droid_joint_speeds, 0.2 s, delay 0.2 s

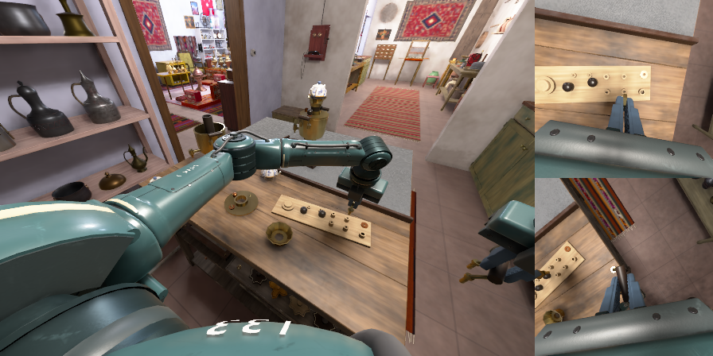R joints 103 55 -91 123 87 -95 -87, 415 -222 253, 23 -11 -97, -43 -90 0, 14. L joints 83 10 -87 71 71 -80 -127, 574 1 148, 26 -5 -97, -16 -99 1, 5. Torso joints 401. Base. Head 30 38. Camera 105 43 551, 68 39 -62, 49 -87 0

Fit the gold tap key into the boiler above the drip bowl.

[0.00, 0.01, 0.00, 0.01, 0.00, 0.00, 0.00, 1.00, 0.00, 0.00, 0.00, 0.02, 0.00, -0.01, 0.01, 1.00, 0.000, -0.069, 0.126, 0.53, 0.00, 0.00]
